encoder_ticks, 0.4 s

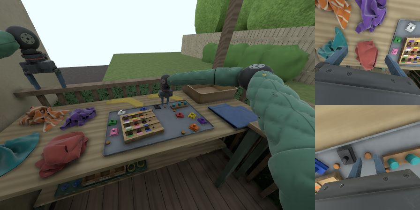R joints 103 34 -113 83 -77 75 -141, 906 -201 843, 0 0 -100, 10 -99 0, 34. L joints 116 63 -98 99 104 -103 36, 739 451 1107, 0 0 -100, 0 -100 0, 110. Torso joints 531. Camera 146 -13 1314, 84 -14 -53, -16 -99 0
3217,2437,758,2987,1169,2904,442,34,3368,2767,930,3174,3229,878,2463,110,531

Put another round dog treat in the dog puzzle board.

3211,2432,745,2986,1167,2887,465,34,3368,2767,930,3174,3229,878,2463,110,530
